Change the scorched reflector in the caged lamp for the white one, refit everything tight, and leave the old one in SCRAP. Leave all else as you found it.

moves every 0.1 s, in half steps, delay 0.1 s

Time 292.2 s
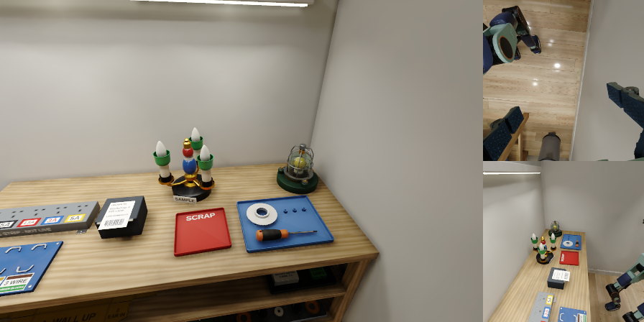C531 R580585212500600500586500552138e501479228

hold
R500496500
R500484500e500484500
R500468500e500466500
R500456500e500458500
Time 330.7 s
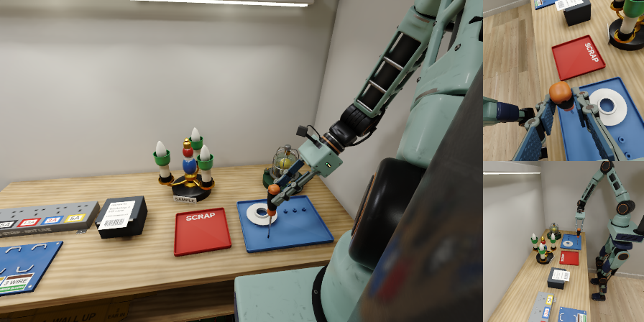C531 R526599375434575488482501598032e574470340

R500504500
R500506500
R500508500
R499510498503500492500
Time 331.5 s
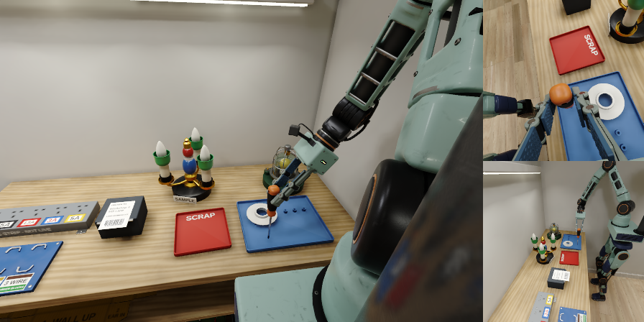C531 R526599374445583489482501598032e568466338

R500512500508502464500
R498512501508500465500
R498510501507500466500
R498510501507502466500
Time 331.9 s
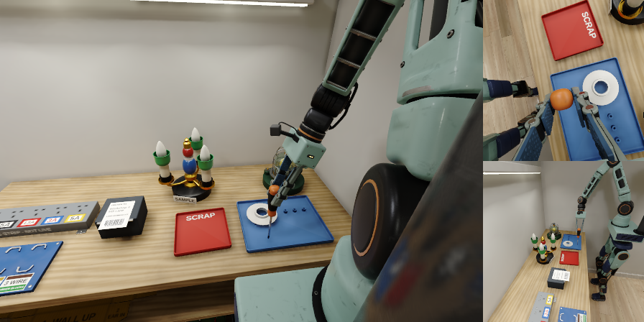C531 R525599374467594494482500598031e554459332

R499512503508502465500
R498512501508500464500
R498512501506500464500
R500512500505500472500
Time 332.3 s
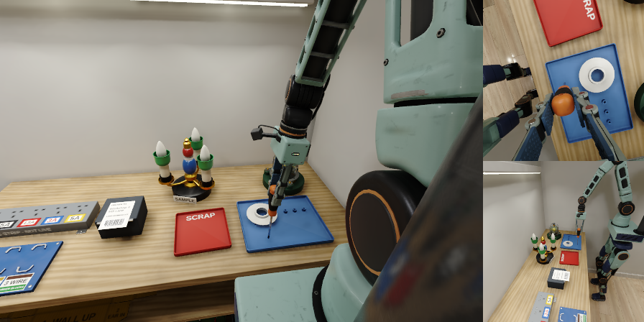C531 R524599374491600498483500598031e541456328

R502512499504500485500
hold
hold
hold
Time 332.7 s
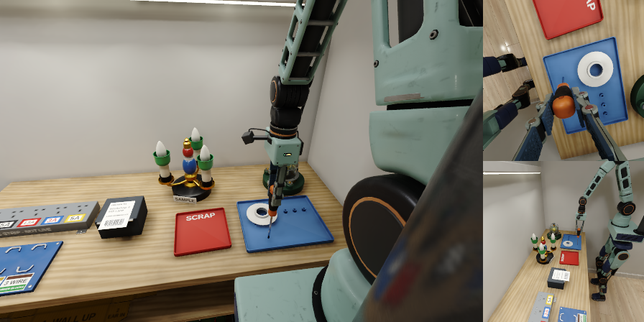C531 R524599374499600500483500598031e534456326

R503498501
R503482501501502497500
R502464504499510498500
R504456509500522500500
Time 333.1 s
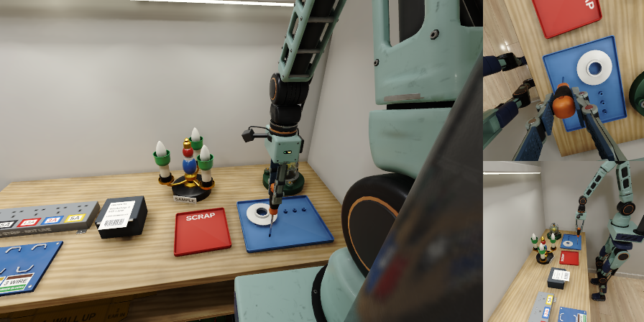C531 R525595375500600500486500599031e534455323

R508468518500542500500
R512486525500562500500
R514492531500574500500
R517494532500580500500
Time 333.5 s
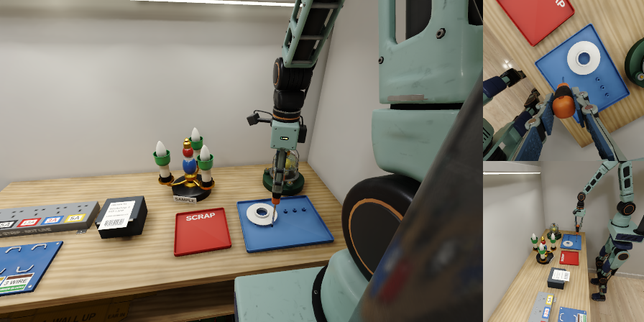C531 R527590380500600500528500596031e534454322

R517494532500582500500
R516494535503582501500
R515494533502582499500
R515492533500582500500
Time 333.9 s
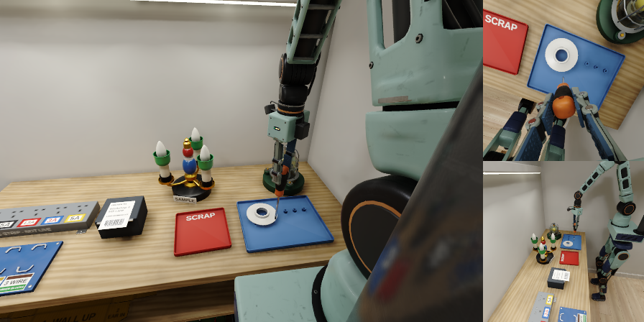C531 R530589386500600500575500567031e532456324

R516492535500582500500e479512516
R518494534501582502500e477512517
R517494532500582500500
R517492532502582499500
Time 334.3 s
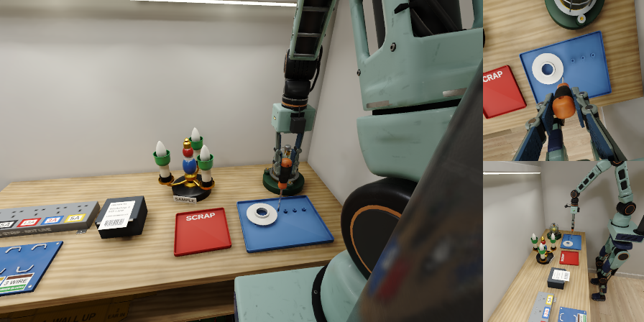C531 R534588394500600500599500510031e528458328

R515492533502582499500
R515492533501584502500
R515494533500584500500
R516494535500582500500
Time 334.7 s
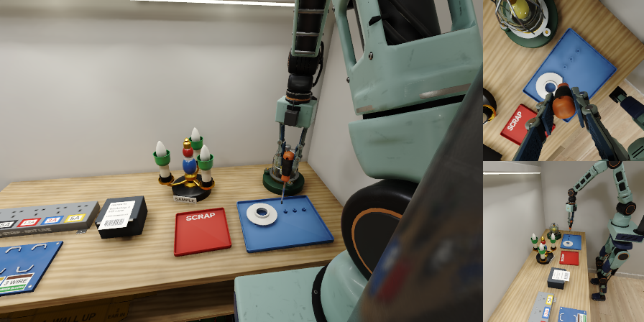C531 R537586401500600500586500449031e524461332

R515494533500582500500
R517494532500584500500
R517492532500584500500
R516492535502582499500
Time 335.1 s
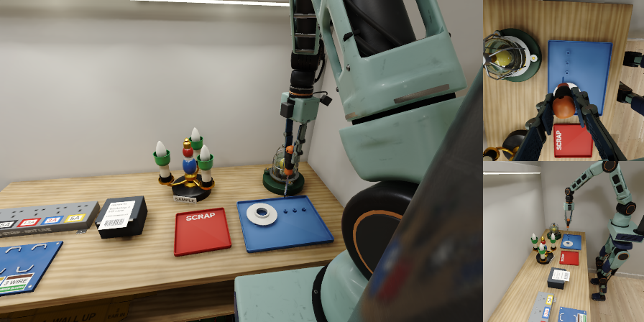C531 R541584409500600500532500405031e518467339

R516494535502582499500
R515494533501582502500e477530526
R515492533501584502500
R517492532502584499500
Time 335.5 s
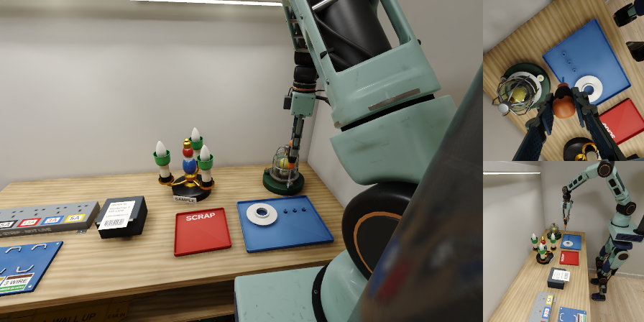C531 R544583417499600500470500405031e514473344

R517494532500582500500
R516494535500582500500
R518494534500582500500
R517494532502578499500
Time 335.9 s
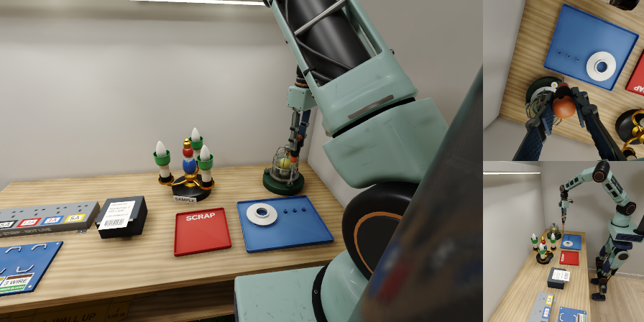C531 R547582423500600500425500434031e511479349

R511498530502566499500
R506504528500548500500
R503510525500528500500
R500512520
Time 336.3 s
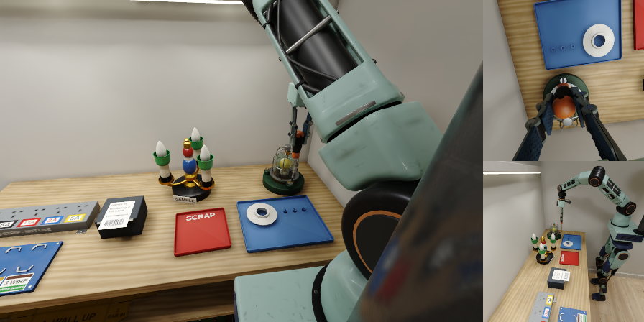C531 R550582430500600500403500474031e511487355

R499508512
R498504505
R498500501500502500500
R500500500
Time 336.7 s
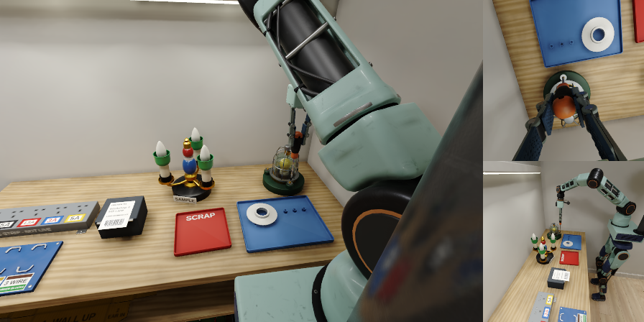C531 R549584432500600500403500475031e511488356

hold
hold
R500508504
R500514509
R499516507
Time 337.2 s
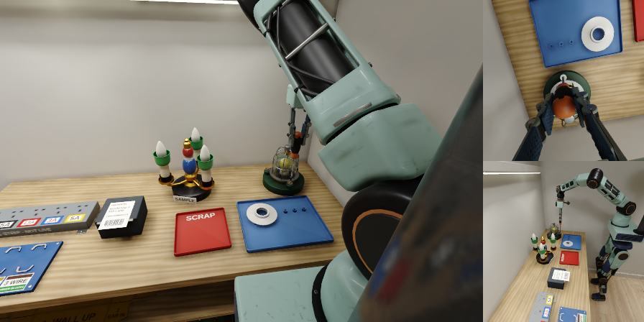C531 R549585432500600500403500475031e511490358

R499514503
R500512500
R502512499500492500500
R500514500500452500500e505500502
